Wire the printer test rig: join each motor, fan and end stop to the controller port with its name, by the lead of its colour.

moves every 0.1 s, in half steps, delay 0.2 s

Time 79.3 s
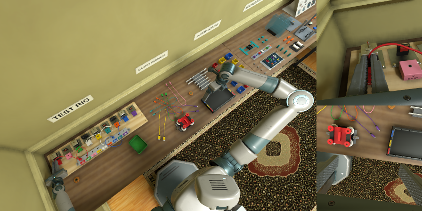C566 R585739376500600500581500559128e657669332 L299819274446545571580501560008e398761176

L506556495495502494500
L506560495
L508564495
L508568495
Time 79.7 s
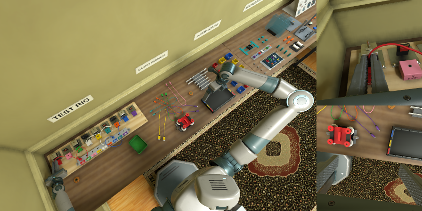C566 R586739376500600500581500559128e657669332 L299819274446544572580501560007e398762177

hold
L508570495
hold
hold
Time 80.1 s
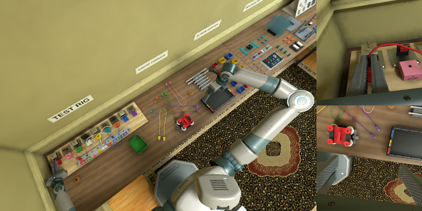C566 R586739375500600500581500559128e657669332 L299819274446542572580500560007e399765177

L504548498
L500528500e483458513
L500516500
L500506500491502493523
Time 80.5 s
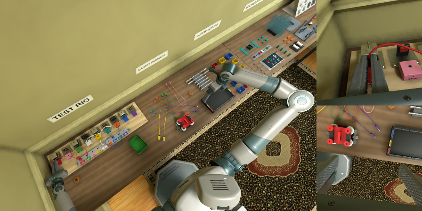C566 R586739375500600500581500559128e657669332 L299819274446543572580500560007e398763177

L500502498
hold
hold
L502500496
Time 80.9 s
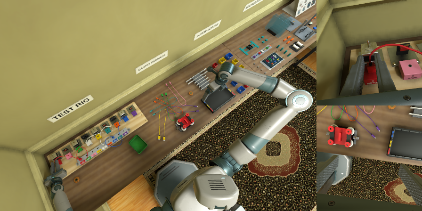C566 R584739376500600500581500559128e657669332 L299820274448548571581500559030e397758177

L504512494
L505526492
L507534493
L505528492
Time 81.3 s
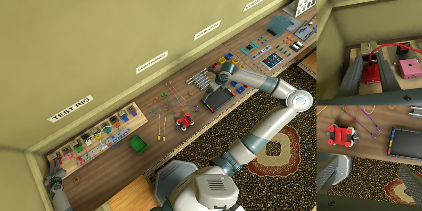C566 R585738375500600500581500559128e658669331 L299820273448548571581500559030e397759177

L504518494
hold
hold
L502502500
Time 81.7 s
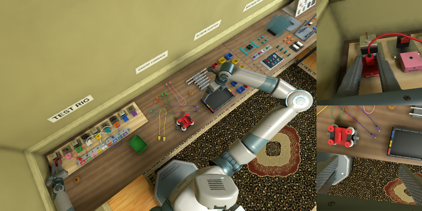C566 R585738375500600500581500559128e658669331 L300825272448548571581500559030e398762177

L502502500500500500470
hold
hold
hold
